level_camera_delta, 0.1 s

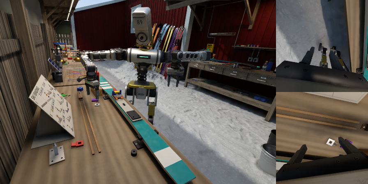R -317 400 922, 1 100 0, -77 0 64, 106. L 268 281 914, 0 100 0, -100 0 4, 50. Base. Camera 515, 2 36 93, 100 -6 0

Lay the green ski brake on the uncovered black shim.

R443507532500527501500 L500500500
